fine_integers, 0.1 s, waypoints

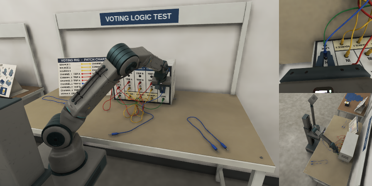R 629 -319 114, 51 2 -86, -1 100 1, 10. Base. Camera -413 -493 544, 88 28 -39, 29 -96 -4
62920,-31875,11405,-63,26087,211,1048,0,0,0

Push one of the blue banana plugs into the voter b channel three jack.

65000,-31905,11465,-198,26137,148,37,-31,0,-5
